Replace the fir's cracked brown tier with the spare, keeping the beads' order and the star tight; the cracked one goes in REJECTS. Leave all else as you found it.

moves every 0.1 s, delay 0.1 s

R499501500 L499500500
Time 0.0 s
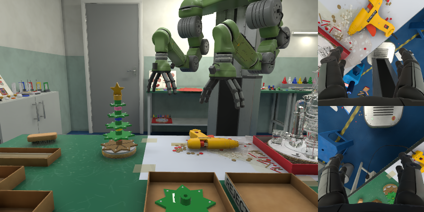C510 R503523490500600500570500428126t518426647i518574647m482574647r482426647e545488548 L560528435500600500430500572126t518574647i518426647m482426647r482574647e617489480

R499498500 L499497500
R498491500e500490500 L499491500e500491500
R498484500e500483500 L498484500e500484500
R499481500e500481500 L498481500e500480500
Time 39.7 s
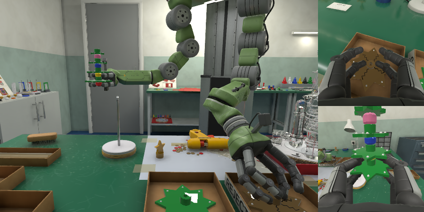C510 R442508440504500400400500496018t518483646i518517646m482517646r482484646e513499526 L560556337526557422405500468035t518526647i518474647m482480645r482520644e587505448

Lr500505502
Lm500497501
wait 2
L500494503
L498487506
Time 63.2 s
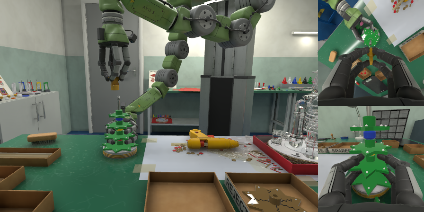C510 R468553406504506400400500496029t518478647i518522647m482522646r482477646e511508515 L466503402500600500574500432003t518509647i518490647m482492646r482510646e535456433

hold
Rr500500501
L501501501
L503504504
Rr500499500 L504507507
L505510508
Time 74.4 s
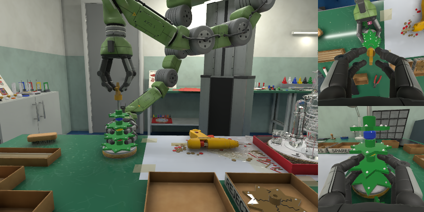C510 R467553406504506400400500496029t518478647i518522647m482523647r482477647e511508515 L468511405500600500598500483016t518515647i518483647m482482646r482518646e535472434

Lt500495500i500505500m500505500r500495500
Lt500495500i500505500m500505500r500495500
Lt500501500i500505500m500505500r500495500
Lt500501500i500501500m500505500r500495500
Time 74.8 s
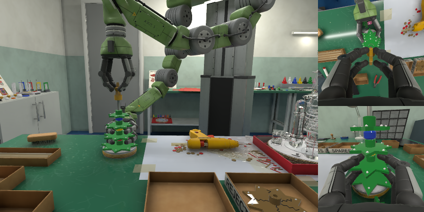C510 R467553406504506400400500496029t518478647i518522647m482523647r482477647e511508515 L468511405500600500598500482006t518510647i518489647m482487647r482513647e535472434

Lm500505500r500495500
Lt500495498i500506497m500504498r500496498
Lt500491496i500512495m500510495r500490495
Lt500487495i500518492m500515492r500484492
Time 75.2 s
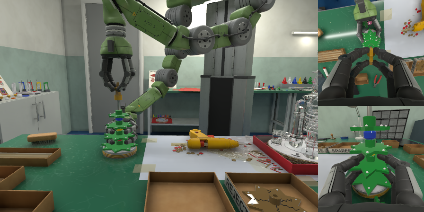C510 R467553406504506400400500496029t518478647i518522647m482523647r482477647e511508515 L468511405500600500598500482005t518510647i518490647m482490647r482511647e535472434

Rm500501500 Lt500488495i500518492m500516492r500484492
L501499499500501500500
L501499499500505500500
L500499500500508501500
L500499500500510501500
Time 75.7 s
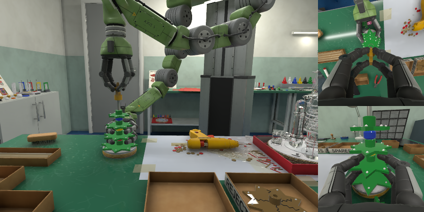C510 R467553406504506400400500496029t518478647i518522647m482523646r482477647e511508515 L468511405501600500598499480003t518509646i518490646m482491646r482510646e535472434

L501499500500511500500
Rr500497500 L501500500500511500500
L500500500500514500500
Rm500500501 L500499500500528500500
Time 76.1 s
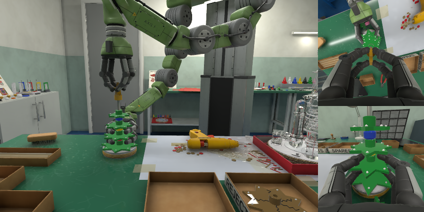C510 R467553406504506400400500496029t518478647i518522647m482523646r482477647e511508515 L468511405500600500594500466003t518509646i518490647m482491646r482510646e535472434

L501499499500544500500
L501500500500553500500
L500500500500555500500i500519491m500513494
Rm500501500 L500499500500555500500
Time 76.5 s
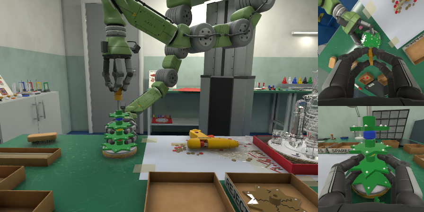C510 R467553406504506400400500496029t518478647i518522647m482523647r482477646e511508515 L468511405501600500563500422003t519507646i518489647m482493645r482512646e536470434

Re499501499 L500497500500555501500t500496498m500506497e502487501
L500495500500555501500t500499500i500521490m500501500
Rr500499501 L500495500500555501500t500498499i500520491m500504498
L500495499500555501500
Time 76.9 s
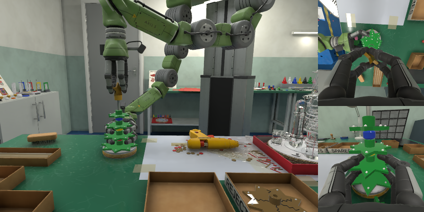C510 R467553406504506400400500496029t518478647i518522647m482522647r482476646e511508515 L468512405501600500491500400000t518501643i518488647m482501642r482513647e537466435

Rm500502500 L501495499500554500500t500497498
Rr500498500 L502501500500535499500t500494498i500517492m500508497r500484493
L501502500500514500500
Lt500502503i500503500m500496504r500498501
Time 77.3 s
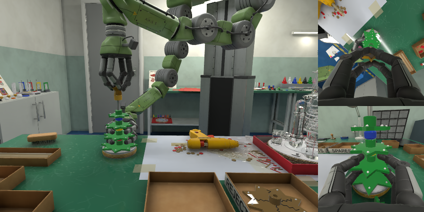C510 R468553406504506400400499496029t518478647i518522647m482524647r482478647e511508515 L467511405500600500430500428000t518504644i518493646m482498643r482509646e537462435

Rm500500499 Lt500501502m500498503r500496500
R501500500500500500500 L501500500500500500500t500503501i500502499m500496502r500499499
Lt500496498i500511495m500506497r500491496
Rr500497500 Lt500490496i500517492m500513494r500485493
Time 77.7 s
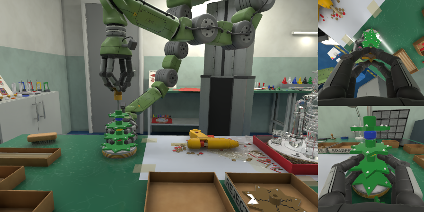C510 R467552406505506400400500495029t518478647i518522647m482523646r482478646e511508515 L467511405500600500429500430000t519505646i518492648m482494646r482508647e537462435

Rm500500501 Lt500488495i500519491m500516492r500483492
Lt500490494i500518491
R502502501r500498501 L501499501500502500500t500496497i500510495m500508496r500492496
R501505501 L501499500500508500500t500500499i500505498m500502499r500497499
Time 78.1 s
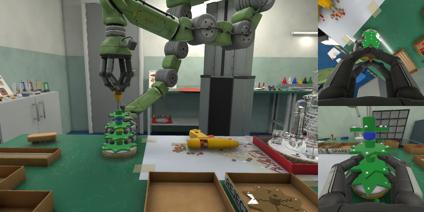C510 R467552406504506400400500496029t518478647i518522647m482523646r482476646e511508515 L467511405500600500428500430000t519504646i518494647m482495646r482506646e537462435

R501507501 L501500500500514500500
R502507501r500499500 L501500500500520500500i500504498r500497499
L501500500500525500500r500497498
Rr500501500 L500500499500527500500
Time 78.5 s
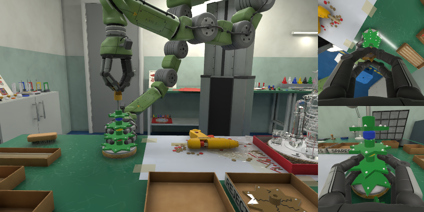C510 R467553406504505400400499496029t518478647i518522647m482522646r482476647e510508514 L467511405500600500415500448000t518506646i518494647m482494646r482507646e537461435

L500500499500524500500t500498499
L501500500500514500500
Rm500502501 L501500500t499496498i500509496m500506497r500492497
Lt499492496i500515492m500512494r500486493
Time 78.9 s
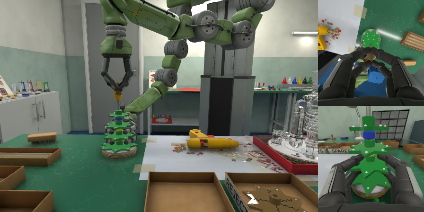C510 R467553406504505400400500496029t518478647i518522647m482522646r482476647e510508514 L467511405500600500404500473000t519505645i518493647m482495645r482508646e537460435

Rr500501500 Lt499490495i500517491m500513493r500483492
Rm500502500r500502500 L500501500500502500500i500517492
L500501500500508500500t500490496i500517492m500514494
L500501500500515500500
R502507501 L501501500500521500500
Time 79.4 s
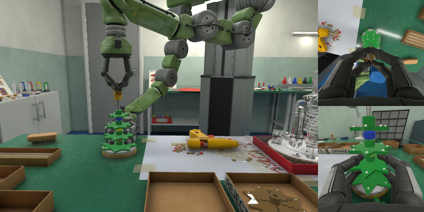C510 R467553406504505400400500496029t518478647i518522647m482523646r482476647e510508514 L467511405500600500402500479000t519504645i518493647m482497645r482507646e537460435

Rr500502500 L501502500500523500500t499491496i500519491r500483492
L501503500501519500500m500512494
R500500499500500500500 L500500499500497500500
hold
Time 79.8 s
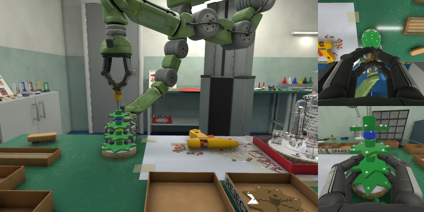C510 R467553406504505400400500496029t518478647i518522647m482523646r482477647e510508514 L468510405500600500400500504000t520502645i518492647m482501643r482510647e538458435

R500501500r500502500
hold
R501501501 L501501501500501500500
L501501501500499500500m500510495
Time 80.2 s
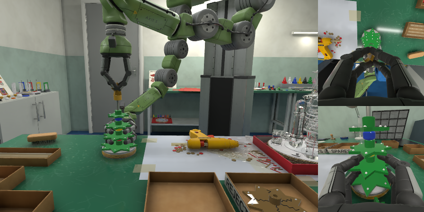C510 R467552405504505400400500496029t518478647i518522647m482523646r482477647e510508514 L467510405500600500400500495000t519503645i518492647m482500644r482510647e538458435

L500501501500486500500t499499498i500511494m500502498r500488494
L500501501500471500500t499514501i500494498m500485502r500505498
L501500501500467500500t500525502i500480500m500473503r500519500
L501500501500472500500t500524502i500477501m500474503r500521501
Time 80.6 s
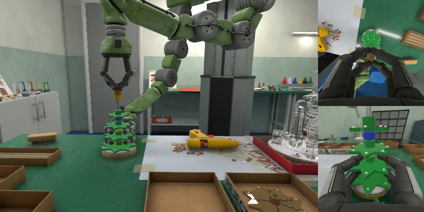C510 R467552405504505400400500496029t518478647i518522647m482523647r482477647e510508514 L467510405500600499405500470001t519509645i518491645m482493644r482510645e538460435

Rr500502499 L501500501500478500500t500523501m500476502
R501501501t500498500i500502500m500502500r500500499 L500499500500482500500t499516501i500492500m500485501
R502498504498500500500t500495500i500506500m500506500r500496499 L500495500500489500500t500505500m500496500
R503496509496500500500t500495500m500507501r500495500 L501489500t500497500m500501500
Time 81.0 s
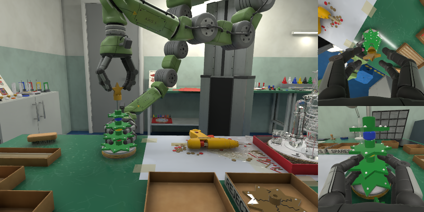C510 R467552405504505400400500496031t518477647i518523647m482524646r482477646e510508514 L467510405500600500418500443048t518535647i518471647m482467647r482529647e537462435

R502495518496500500500m500507500r500494500 L502479500
R501496526497500500500m500502500r500497500 L503471499m500502500
R501498533m500499499 L507472494t500498500
R500498537 L513478488t500499500
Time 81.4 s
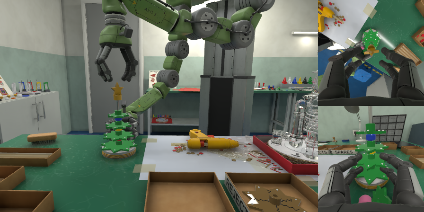C510 R467551414504501400400500496040t518472647i518528647m482530647r482472646e513509518 L468501404500600499419500442044t519531646i518470647m482469647r482530647e537457435

R499496538m500498500 L521488479
R500494537 L527496472
R500488534499500500500 L528500470
R500484531 L527501472
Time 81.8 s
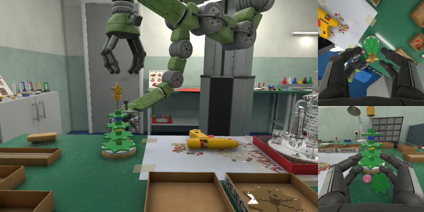C510 R467549429504501400400500496040t518472647i518528647m482529647r482472646e520510526 L476497395500600500419500442044t519530646i518470647m482470647r482530647e541454432

R499484523 L520501480
R500489515 L513501488
R500494507 L506500495
L503500498
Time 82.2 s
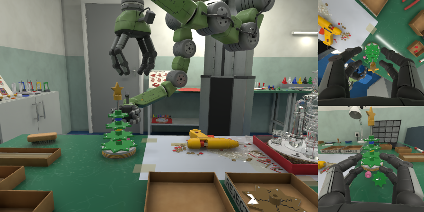C510 R467544438504500400400500496040t518472647i518528647m482528647r482472646e526510530 L483498387500600500419500442044t519530646i518470647m482470647r482530647e546455428

hold
R501500500
hold
hold
hold
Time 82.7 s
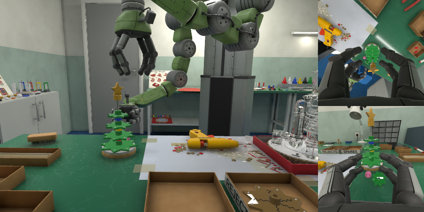C510 R466544438504500400400500496040t518472647i518528647m482528647r482472646e526510531 L483498387500600500419500442044t519530646i518470647m482470647r482530647e546455428

L502499502
hold
hold
hold
R500499500504501500500t500495500i500504500m500504500r500496500 L501499501
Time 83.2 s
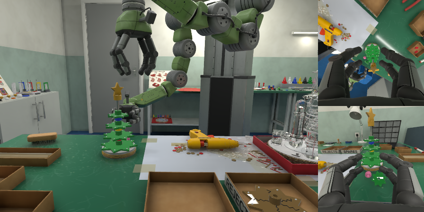C510 R466544438504500400400500496040t518472647i518528647m482528647r482472646e526510531 L483498388500600500419500442044t519530646i518470647m482470647r482530647e546455428

R499499499509502499500i500505500m500505500r500495500
R499499498516503498500
R499499497521504498500
R497499497523505498500
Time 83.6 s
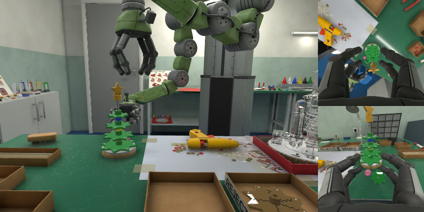C510 R466544437502512401400502498048t518468647i518532647m482532647r482468646e529509532 L483498388500600500419500442044t519530646i518470647m482470647r482530647e546455428

R497499496523505498500
R497499496524505497500 L501499500
R497499496524505497500
R496499496524505498500
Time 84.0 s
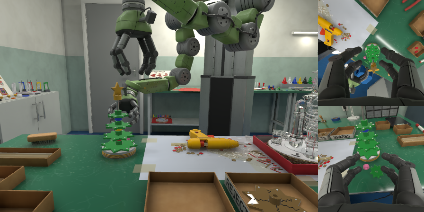C510 R465545436497543410400505506049t518467647i518533647m482533647r482467646e531506533 L483498388500600500419500442044t519530646i518470647m482470647r482530647e546455428

R496500496524505498500
R496500495524505497500
R497500495524505497500
R497500495524505497500
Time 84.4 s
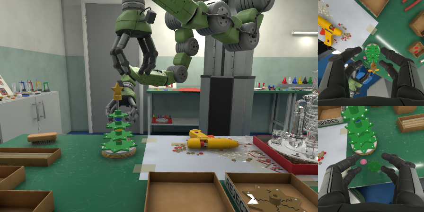C510 R463546434494571429401505514049t518467647i518533647m482533647r482467646e525503529 L483498388500600500419500442044t519530646i518470647m482470647r482530647e546455428

R497500495524505498500
R497500495524504498500
R497500495523504497500
R497499496519504498500
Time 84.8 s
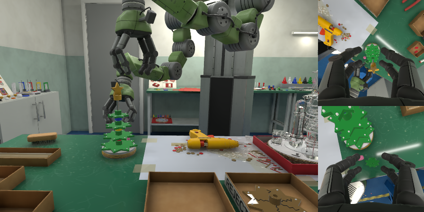C510 R461547433493590457403503522049t518467647i518533647m482533647r482467646e516498518 L483498388500600500419500442044t519530646i518470647m482470647r482530647e546455428

R498499498513503499500
R500499500507502499500
hold
R501499501500500500500
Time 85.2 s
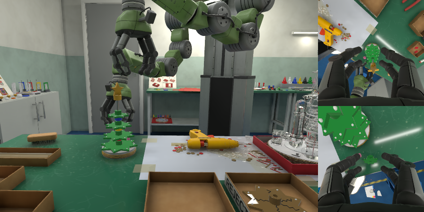C510 R460547432494597477404500527049t518467647i518533647m482533647r482467646e510493509 L483498387500600500419500442044t519530646i518470647m482470647r482530647e546455428

R501500500
R501500500
hold
hold
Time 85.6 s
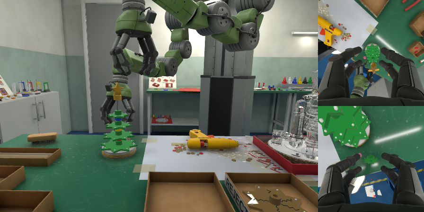C510 R460547432494597477404500527049t518467647i518533647m482533647r482467646e510493508 L483498388500600500419500442044t519530646i518470647m482470647r482530647e546455428

R500504499500499500500e498506498
R500509498
R500514496500499500500
R500515495
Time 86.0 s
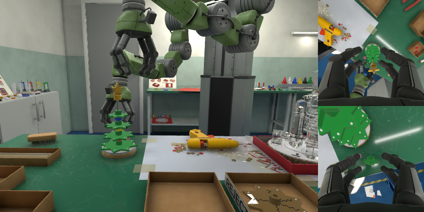C510 R460550431494597477403500526049t518467647i518533647m482533647r482467646e510495508 L483498388500600500419500442044t519530646i518470647m482470647r482530647e546455428

R500517496500499500500
R500514497
R500512498
R500509498
